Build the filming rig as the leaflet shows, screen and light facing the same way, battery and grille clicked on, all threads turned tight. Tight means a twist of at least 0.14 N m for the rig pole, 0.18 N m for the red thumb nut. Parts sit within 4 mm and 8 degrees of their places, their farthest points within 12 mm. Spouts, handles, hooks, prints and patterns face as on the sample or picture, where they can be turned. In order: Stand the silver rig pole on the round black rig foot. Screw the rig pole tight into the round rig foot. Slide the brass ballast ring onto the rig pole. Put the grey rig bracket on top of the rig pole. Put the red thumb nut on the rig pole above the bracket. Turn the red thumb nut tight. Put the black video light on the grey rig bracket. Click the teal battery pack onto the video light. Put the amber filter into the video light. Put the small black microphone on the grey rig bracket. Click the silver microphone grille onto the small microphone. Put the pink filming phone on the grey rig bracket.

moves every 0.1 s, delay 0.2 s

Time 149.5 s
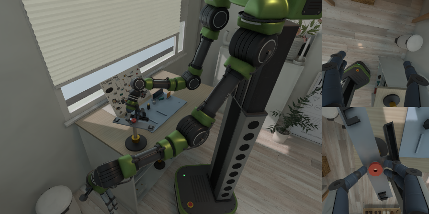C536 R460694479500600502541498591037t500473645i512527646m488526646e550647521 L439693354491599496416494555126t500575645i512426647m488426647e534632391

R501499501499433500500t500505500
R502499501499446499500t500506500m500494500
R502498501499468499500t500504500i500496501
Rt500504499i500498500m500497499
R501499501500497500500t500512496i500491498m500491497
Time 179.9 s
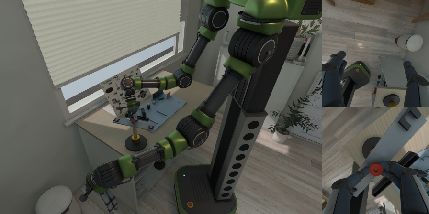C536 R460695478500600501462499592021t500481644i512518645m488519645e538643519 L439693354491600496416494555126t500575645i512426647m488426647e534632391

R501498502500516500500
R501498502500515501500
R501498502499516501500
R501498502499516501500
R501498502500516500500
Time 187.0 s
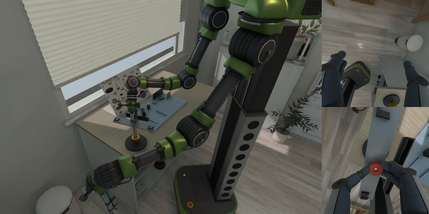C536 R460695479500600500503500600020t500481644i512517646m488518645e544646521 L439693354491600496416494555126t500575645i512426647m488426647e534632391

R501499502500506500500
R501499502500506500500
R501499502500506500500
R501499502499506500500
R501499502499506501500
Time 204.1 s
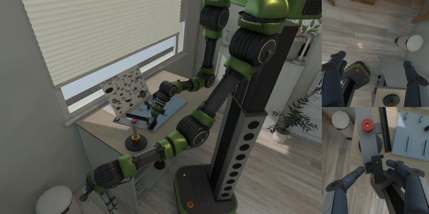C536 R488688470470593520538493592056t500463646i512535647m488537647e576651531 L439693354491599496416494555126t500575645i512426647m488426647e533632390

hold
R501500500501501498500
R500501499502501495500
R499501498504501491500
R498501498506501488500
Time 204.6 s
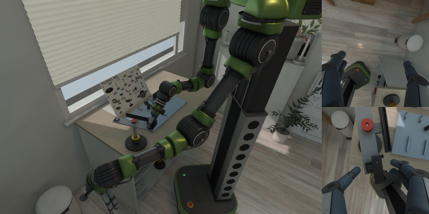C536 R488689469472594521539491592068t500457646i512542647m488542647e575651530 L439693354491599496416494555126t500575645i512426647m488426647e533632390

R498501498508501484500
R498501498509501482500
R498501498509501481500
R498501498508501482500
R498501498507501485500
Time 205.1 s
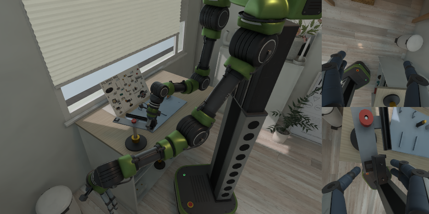C536 R488690469492595531536474589068t500457646i512542647m488542647e566650522 L439693354491599496416494555126t500575645i512426647m488426647e533632390

R499501499506501488500
R500505500504501492500
R501510500502500495500
R501514501501500498500
R501515501
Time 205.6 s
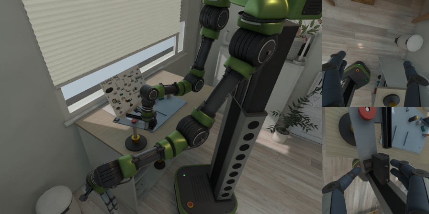C536 R487691468512591539531459586068t500457646i512542647m488542647e554647514 L439693354491599496416494555126t500575645i512426647m488426647e534632391

R501515501
R501514501
R501509501
hold
hold
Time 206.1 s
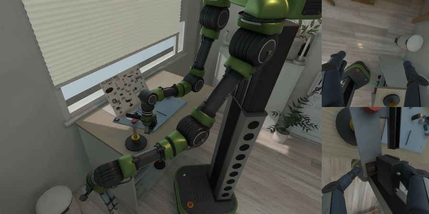C536 R487698468513591540530458585068t500457646i512542647m488542647e554647514 L439693354491599496416494555126t500575645i512426647m488426647e534632391

hold
R500500501500500499500t500504500i500496500m500495500
Ri500497500m500497500
Rt500503500i500497500
R500499501499500500500t500505500i500495500m500495500
R500500500t500505500i500495500
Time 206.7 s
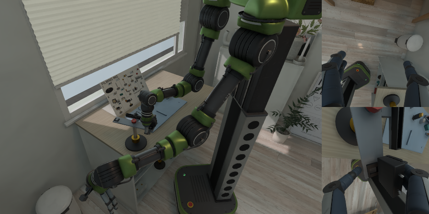C536 R487699468514591540530458586063t500460646i512539647m488540647e554647514 L439693354491599496416494555126t500575645i512426647m488426647e534632391

R500500499498500501500t500505500i500499500m500495500
R500500498497500501500t500505500i500501500m500500499
R499500497497500501500t500505500
R499501497t500505499i500495499m500495499
Rt500510497i500487498m500486498
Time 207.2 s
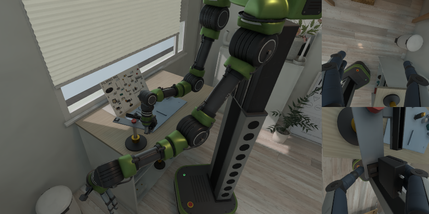C536 R487699467513592538530460587056t500466646i512540647m488539647e554647514 L439693354491599496416494555126t500575645i512426647m488426647e534632391

Rt500516495i500480497m500480497
Rt500516495i500481497m500480497
Rt500517495i500483497m500482497
Rt500518495i500486498m500485498
Rt500518495
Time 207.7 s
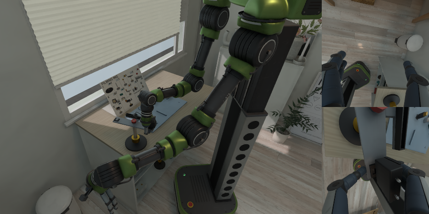C536 R486699466513592537530461587040t500472644i512530645m488530645e554647514 L439693354491599496416494555126t500575645i512426647m488426647e534632390

Rt500518495i500490498m500488498
Rt500514496i500492498m500491498
Rt500504499i500498500m500497500
Rt500499500i500501500m500501500
Rt500498500i500503500m500503500
Rt500497500i500504500m500504500
Rt500497500i500505500m500505500
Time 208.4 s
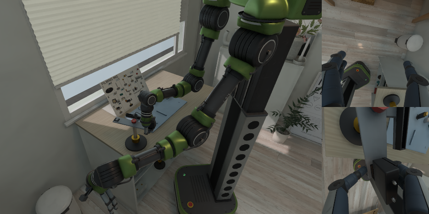C536 R486699466513592537530461587038t500472645i512527646m488527646e554647514 L439693354491600496416494555126t500575645i512426647m488426647e534632391

Rt500490500i500509500m500509500
R501499501i500508501m500508501
Rt500493501
hold
Rm500502500
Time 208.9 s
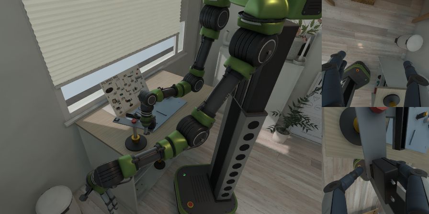C536 R486699466513592537530461587057t500463645i512536646m488536646e554647514 L439693354491599496416494555126t500575645i512426647m488426647e534632391

Ri500501500m500501500
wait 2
R501492501
R501483501
R501471501
R501464501
R501460501499500500500
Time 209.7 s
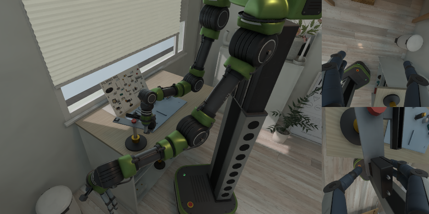C536 R486695466513592537531461587060t500461646i512538647m488538647e553647514 L439693354491600496416494555126t500575645i512426647m488426647e534632391

R501460502500499500500
R500465507502496501500
R497471513505492503500
R495477520507487505500
R493481526509484506500
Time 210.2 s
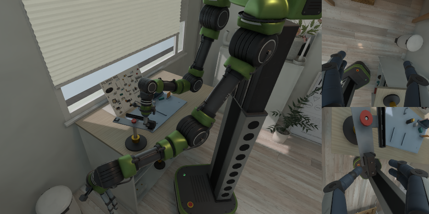C536 R486678468509592539527460588060t500461646i512538647m488538647e551646512 L439693354491600496416494555126t500575645i512426647m488426647e534632391

R493484529510482507500
R492485530511482507500
R492486530511481507500
R492485531511481507500
R492486531511481507500
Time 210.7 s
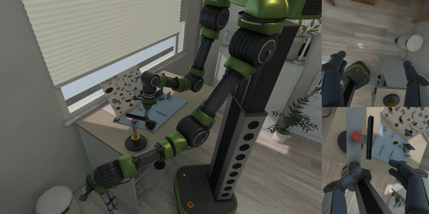C536 R482670480488585552509449586060t500461646i512538647m488538647e554647514 L439693354491599496416494555126t500575645i512426647m488426647e534632391

R493487532511481507500
R493489535511481506500
R494493539511480504500
R494498543511480502500
R495503547511480500500
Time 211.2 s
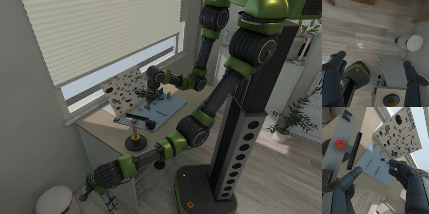C536 R478665493467575558492437577060t500461646i512538647m488538647e559649519 L439693354491600496416494555126t500575645i512426647m488426647e534632391

R497508551510481497500
R498513554510481494500
R499518557510481492500
R500523559510482490500
R501527559510483489500
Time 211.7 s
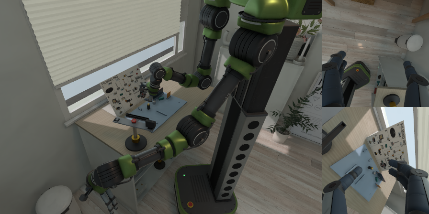C536 R476669517451567556465426558060t500461646i512538647m488538647e571651528 L439693354491599496416494555126t500575645i512426647m488426647e533632390

R502529559510484487500
R504530558509484487500
R505530557508483486500
R507529554506483486500
R508529552505483486500
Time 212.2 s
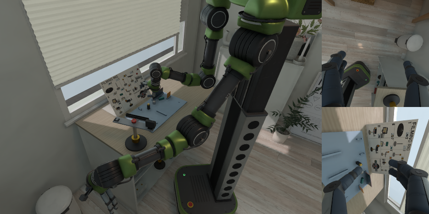C536 R477680541450569553442428538060t500461646i512538647m488538647e577651530 L439693354491599496416494555126t500575645i512426647m488426647e533632390

R511528549503483486500
R512528546502482486500
R514527543500482486500
R515526540499482486500
R516525536497482486500
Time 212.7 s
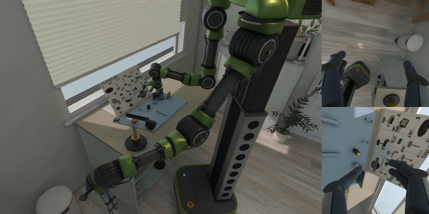C536 R481693563453577543420442515060t500461646i512538647m488538647e579651529 L439693354491599496416494555126t500575645i512426647m488426647e533632390

R516524534497483486500
R516523533496483486500
R517523532496483485500
R518523532496483485500
R517524532496483485500
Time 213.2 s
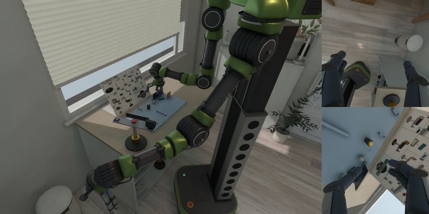C536 R488705578461588527408461494060t500461646i512538647m488538647e575651529 L439693354491599496416494555126t500575645i512426647m488426647e533632390

R517524532496483486500
R517524532496483486500
R517523532496483486500
R517523531496483486500
R517523530496483486500
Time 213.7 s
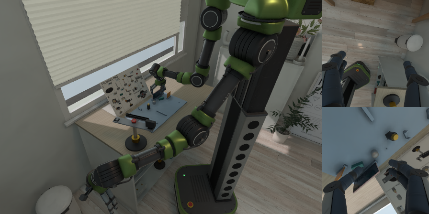C536 R497717593478597511407482469060t500461646i512538647m488538647e565650535 L439693354491599496416494555126t500575645i512426647m488426647e533632390

R516522529496484486500
R514519526497486488500
R511516522498488490500
R509512516499491493500
R507508511499494495500
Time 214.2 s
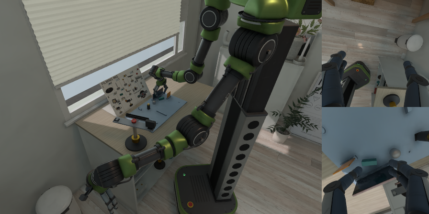C536 R504727605496600501414497448060t500461646i512538647m488538647e557648543 L439693354491599496416494555126t500575645i512426647m488426647e534632390

hold
R502501502
hold
hold
R501507500
R501515500500500501500
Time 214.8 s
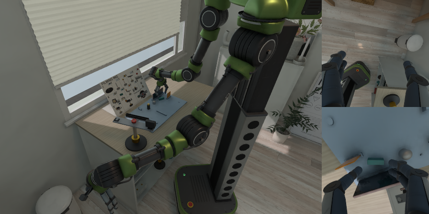C536 R506729608501600500417501444060t500461646i512538647m488538647e555647545 L439693354491599496416494555126t500575645i512426647m488426647e534632390

R501521500
R501523500
R501521500
R501518500
R501510500
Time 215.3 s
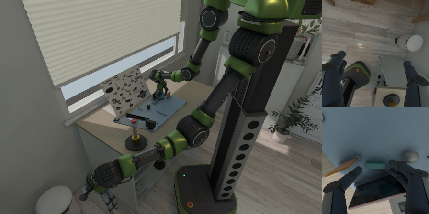C536 R506737608500600500417500444060t500461646i512538647m488538647e553647547 L439693354491599496416494555126t500575645i512426647m488426647e534632390

hold
hold
Rt500504500i500496500m500496500
R501500500t500505500i500495500m500495500
Rt500505500i500495500m500495500
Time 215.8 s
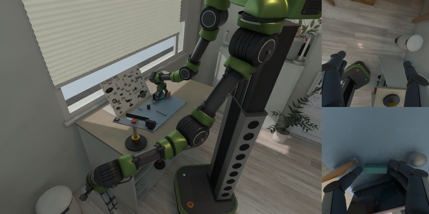C536 R506740608500600500417500444059t500462646i512537647m488538647e551646548 L439693354491599496416494555126t500575645i512426647m488426647e534632390

Rt500505500i500495500m500495500
Rt500505500i500495500m500495500
Rt500505500i500495500m500495500
Rt500501500i500495500m500499500
Ri500495500
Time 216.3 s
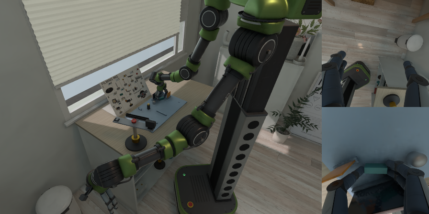C536 R506740608500600500417500444046t500468646i512531647m488532647e551646548 L439693354491599496416494555126t500575645i512426647m488426647e534632391

Ri500495500
Ri500495500
Ri500495500
Ri500494500
Ri500494500
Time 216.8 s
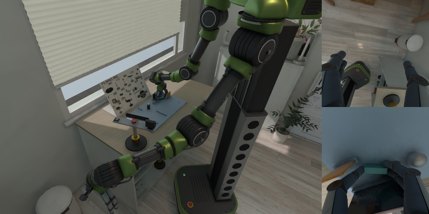C536 R506740608500600500417500444044t500468646i512525647m488532647e551646548 L439693354491599496416494555126t500575645i512426647m488426647e534632390

Ri500494500
Ri500494500
Ri500494500
Ri500493499
Ri500493499
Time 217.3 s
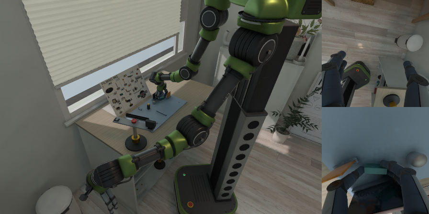C536 R506740608500600500417500444040t500468646i512518647m488532647e551646548 L439693354491599496416494555126t500575645i512426647m488426647e534632390

Ri500493499
Ri500494500
Ri500494500
Ri500494500
Rt500507499i500495498m500494499
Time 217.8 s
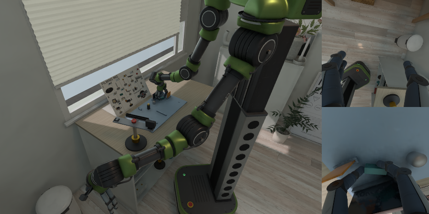C536 R506740608500600500417500444036t500467646i512510647m488532647e551646548 L439693354491599496416494555126t500575645i512426647m488426647e534632391

Rt500522493i500486493m500483496
Rt500535485i500477486m500473491
Rt500529488i500483490
Rt500524491i500491496m500471491
Ri500493497m500469491
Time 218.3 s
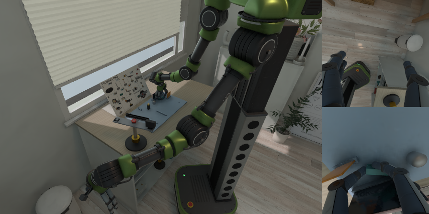C536 R506740608500600500417500444025t500474644i512499643m488533647e551646548 L439693354491599496416494555126t500575645i512426647m488426647e534632391

hold
Ri500493497
hold
hold
R501491500
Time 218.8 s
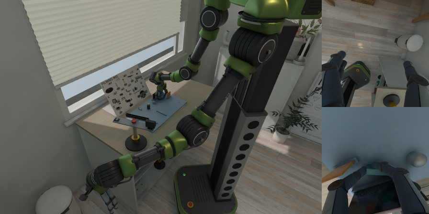C536 R506740608500600500417500444026t500474644i512500643m488534647e551646548 L439693354491599496416494555126t500575645i512426647m488426647e534632391

R501482500
R500473498
R500468495500498500500
R499469485500493500500i500494497m500469490
R498472475500488501500t500524491i500493497m500467489
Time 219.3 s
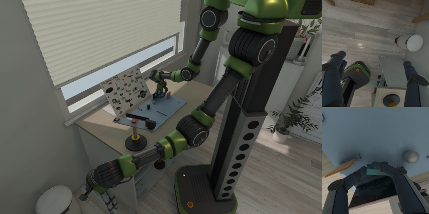C536 R506733607500600500418500443026t500474644i512500644m488534647e554647545 L439693354491599496416494555126t500575645i512426647m488426647e534632390

R497475464499482501500t500528489i500490496m500465488
R496475459499479501500t500531487i500488494m500462486
R495474455499477500500t500532485i500487493m500461485
R495474454499477500500
R495475453499477500500
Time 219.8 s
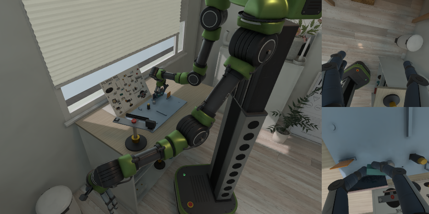C536 R504722594499600500432499426025t500474644i512499644m488534647e563650537 L439693354491599496416494555126t500575645i512426647m488426647e534632391

R496475453499477501500
R495475453499477501500
R495475453499476501500
R495475453498476500500i500489494m500460484
R496475454498476500500
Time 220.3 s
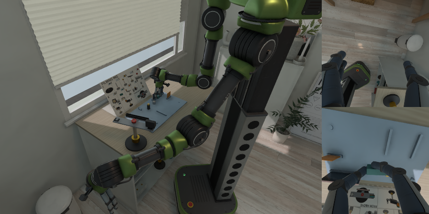C536 R500709571499600499466499406025t500475643i512499644m488534647e577651528 L439693354491599496416494555126t500575645i512426647m488426647e533632390

R495474454498477500500
R495474454499477501500
R495475453499477501500
R496475453498477501500
R495475454498477500500
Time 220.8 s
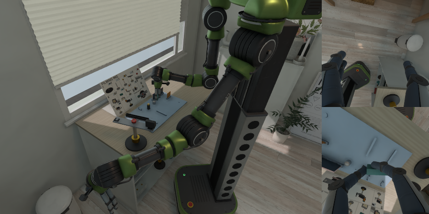C536 R497698550499600498502498400025t500475643i512499644m488534647e584650529 L439693354491599496416494555126t500575645i512426647m488426647e533632390

R495475454498476500500i500490495
R495475454499476500500
R495475453498476500500
R495477453498477500500
R495479453498477501500
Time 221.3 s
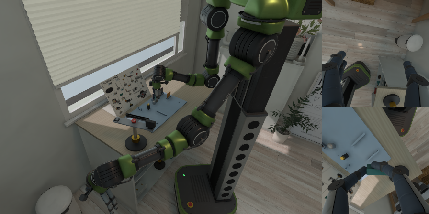C536 R495688531500600497534497406025t500475643i512499644m488534647e584650531 L439693354491599496416494555126t500575645i512426647m488426647e533632390

R495482454499477501500
R495484454499477501500
R495487454498476500500t500529488i500493497m500462485
R495489453498476500500t500526490i500496498m500464486
R495492453498476500500t500523492i500498500m500466488
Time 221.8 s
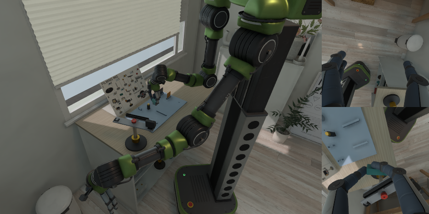C536 R492680510501600496565496424025t500475643i512499644m488534647e579651531 L439693354491599496416494555126t500575645i512426647m488426647e533632390

R495494454499477500500m500467488
R495496454499477500500t500522493i500499500m500468488
R495498454499477500500
R495499454498477501500
R496499457498478501500t500526490i500496498m500465487
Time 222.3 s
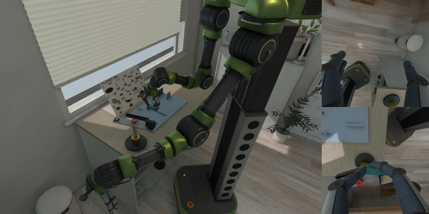C536 R488677486503600496589495455026t500474644i512500645m488533646e570651527 L439693354491599496416494555126t500575645i512426647m488426647e533632390

R497499463498481500500t500529487i500493496m500463485
R497499469499484500500t500532485i500491495m500460483
R498500477499488500500t500530487i500493497m500462484
R498499484499492501500t500524491i500498500m500466487
R500499492499495500500t500521493i500500501m500467488
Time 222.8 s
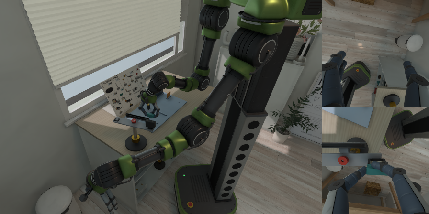C536 R486677471504600495598495480025t500475644i512500644m488534646e565650522 L439693354491599496416494555126t500575645i512426647m488426647e534632391

hold
hold
hold
hold
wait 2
R501500502
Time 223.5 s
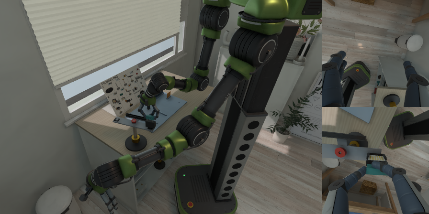C536 R485677467504600495599495486026t500474644i512500645m488534646e563650520 L439693354491600496416494555126t500575645i512426647m488426647e534632391

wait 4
R501500500502500501500
R501501500504500501500
R501503500505500500500
R501504500504500500500
R501505500
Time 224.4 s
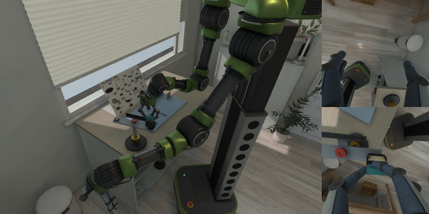C536 R485678467504600499599496486026t500474644i512500645m488534646e563650520 L439693354491599496416494555126t500575645i512426647m488426647e534632391

R501506501
R501506502
R502507502i500501500
R502507502t500524491i500499500m500466487
R501499501t500527489i500497499m500464485
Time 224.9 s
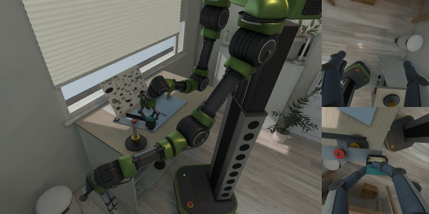C536 R485680467504600500599497486026t500474644i512500645m488534646e563650520 L439693354491599496416494555126t500575645i512426647m488426647e534632391

Rt500530487i500494498m500461484
hold
R501499501
Ri500495498
hold
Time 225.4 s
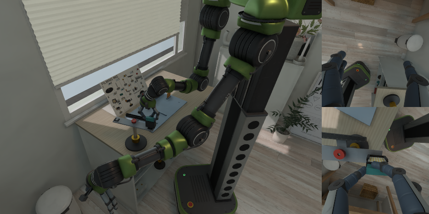C536 R485680467504600501599496486025t500474644i512500645m488533646e563650519 L439693354491600496416494555126t500575645i512426647m488426647e533632390

Ri500496498
R501501501t500524491i500501501m500466487
R501503501t500522492i500503501m500468488
R501505501
R501507501t500525490i500499500m500465487
R501509501t500529488i500496499m500462485
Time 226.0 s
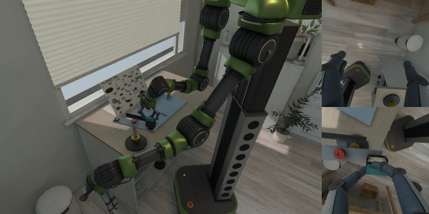C536 R485680467503600500599497486026t500474644i512501645m488534645e563650520 L439693354491599496416494555126t500575645i512426647m488426647e534632391

R501510501t500532486i500493498m500460484
R501511501t500531486
R501512502i500494498m500459483
R502513502t500532485i500481486m500466491
R500498501500500500500
